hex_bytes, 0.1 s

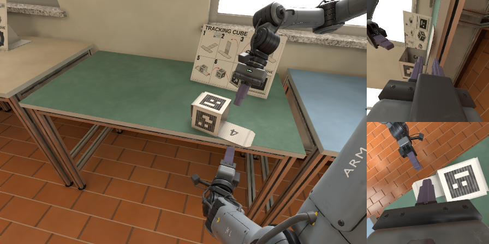R 204 376 551, -31 87 -39, -79 0 61, 0. L 183 527 443, 33 0 94, 0 100 0, 26. Base. Camera 535, 2 65 76, 100 -4 0

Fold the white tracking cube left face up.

800800800800800800FEE82580681F8007D5801B92800800800
